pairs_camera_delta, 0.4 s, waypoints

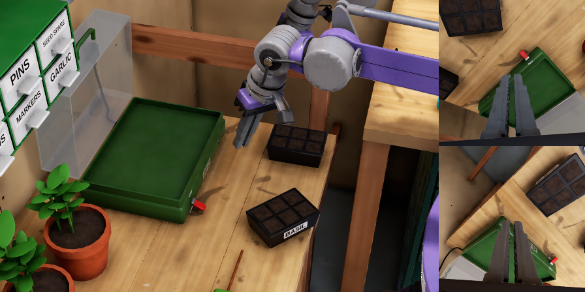R 131 -167 1603, -26 70 66, 40 71 -58, 6. L 44 -10 1389, -25 65 72, -82 25 -51, 6. Camera 1120, -2 -75 -66

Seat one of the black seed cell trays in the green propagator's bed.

R: position x=+37 y=+38 z=+26 rotation rx=+9.3 ry=-21.4 rz=-8.6 grip=+2 | L: position x=+61 y=-11 z=+85 rotation rx=-3.6 ry=+8.4 rz=+22.0 grip=+2
